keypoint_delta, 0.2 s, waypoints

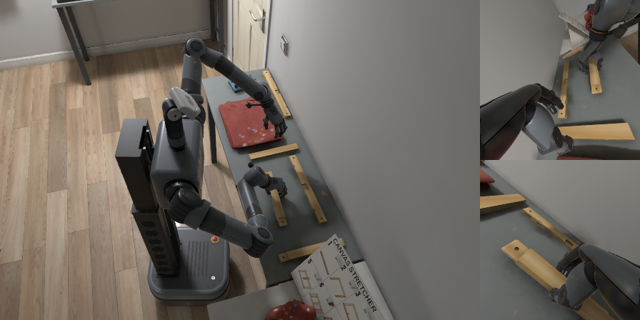R 186 1541 989, 0 100 0, 97 -1 24, 29, tips 17 24 123, 26 70 125, 6 69 124, -14 69 122. L 179 1410 1257, 0 100 0, -70 0 71, 56, tips 17 -11 124, 27 -82 125, 6 -83 125, -16 -83 121. Base. Camera 1575, 1 79 61, 100 -2 0

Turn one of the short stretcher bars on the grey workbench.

R500460490514500503486500497t504540483i498475491m500487496r500493498 L499500499497500504505500499t500500500i500500500m500500500r500500500 B500500500
